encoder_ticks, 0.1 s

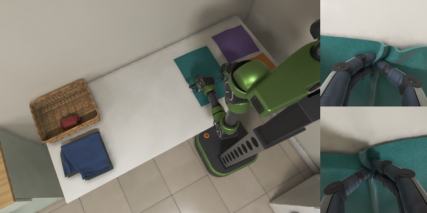R joints -34 -9 95 -26 -55 -136, 406 -43 20, -2 0 -100, -100 1 2, 0, tips 0 -11 145, 12 4 147, -12 4 146. L joints -11 -17 101 -11 -46 -162, 403 171 19, -2 0 -100, 100 3 -2, 0, tips 0 10 145, 12 -4 147, -12 -4 147. Torso joints 744. Base. Camera -170 678 1560, 34 -12 -93, -41 -91 -3
1656,1941,3125,1750,1426,506,0,0,-11,145,12,4,147,-12,4,146,1918,1852,3201,1918,1521,208,0,0,10,145,12,-4,147,-12,-4,147,744,0,0,2048

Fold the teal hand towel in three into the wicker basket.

1654,1935,3149,1749,1412,501,0,0,21,126,12,-21,132,-12,-21,132,1914,1847,3222,1915,1506,209,0,0,-22,125,12,21,133,-12,20,132,744,0,0,2048
